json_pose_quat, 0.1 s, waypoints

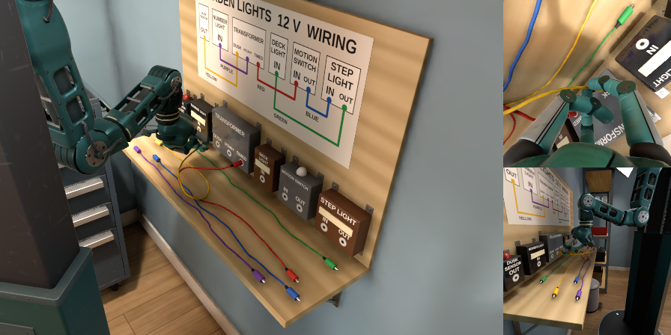R 439 -164 72, 52 -36 -77, 64 -43 64, 16, tips 0 29 104, 9 5 147, -9 5 147. Base. Camera -538 -442 690, 82 11 -56, 15 -99 3
{"arm": {"position": [0.439, -0.164, 0.072], "rotation": [0.301, 0.831, 0.442, 0.154], "gripper": 0.016, "thumb": [0.000, 0.029, 0.104], "index": [0.009, 0.005, 0.147], "middle": [-0.009, 0.005, 0.147]}, "base": [0.000, 0.000, 0.000]}

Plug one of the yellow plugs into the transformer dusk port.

{"arm": {"position": [0.449, -0.168, 0.063], "rotation": [0.299, 0.831, 0.441, 0.159], "gripper": 0.001, "index": [-0.001, -0.001, 0.140], "middle": [0.001, -0.001, 0.140]}, "base": [0.000, 0.000, -0.001]}
